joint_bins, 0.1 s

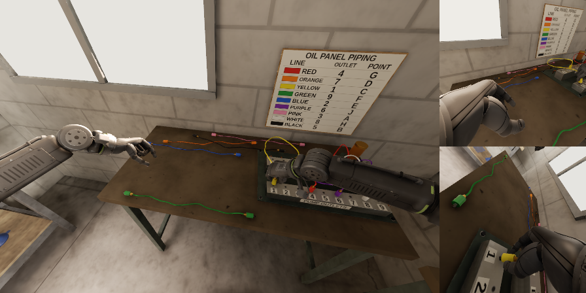R joints 70 64 -87 115 62 -46 -4, 499 -210 68, 20 -20 -96, 54 84 -7, 4, tips 13 28 104, 13 53 105, 6 36 56, -9 35 50, -18 34 45. L joints 57 70 -57 102 108 -51 18, 510 237 177, -21 -60 -77, -96 27 5, 17, tips 13 -19 104, 13 -60 105, 5 -36 62, -8 -34 56, -18 -33 50. Torso joints 745. Base. Head 0 42. Camera 137 0 571, 74 0 -67, 0 -100 0

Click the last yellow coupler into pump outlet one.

129 129 129 129 130 126 128 0 128 128 128 128 128 128 128 128 128 128 128 128 128 128 128 128 128 128 128 128 128 128 52 128 128 128 128 128 128 128 128 128 128 128 128 128 128 128 128 128 128 128 128 128
